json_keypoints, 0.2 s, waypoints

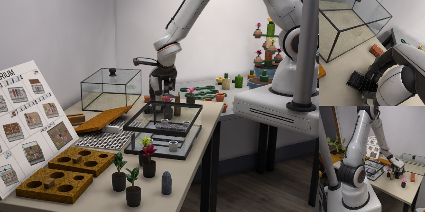R 520 237 32, 0 0 -100, 82 -57 0, 31, tips 21 39 176, 34 91 178, 9 92 177, -14 58 83, -30 58 75. Base. Camera -673 1294 526, 71 -64 -30, -67 -75 0
{"arm": {"points": [520.7, 237.5, 152.2, 499.2, 252.1, 32.2, 541.4, 222.8, 32.1], "thumb": [20.9, 39.0, 176.3], "index": [33.7, 91.2, 178.4], "middle": [9.3, 92.3, 177.3], "ring": [-14.0, 57.9, 82.7], "little": [-30.3, 58.0, 74.7]}, "base": [0.0, 0.0, 0.000]}

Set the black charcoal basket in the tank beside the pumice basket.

{"arm": {"points": [520.7, 237.7, 172.3, 505.5, 247.9, 52.3, 535.3, 227.2, 52.2], "thumb": [22.1, 51.7, 173.5], "index": [32.7, 84.2, 176.8], "middle": [9.1, 87.4, 175.6], "ring": [-14.7, 58.9, 80.7], "little": [-30.2, 58.8, 72.5]}, "base": [-0.2, 0.0, 0.000]}
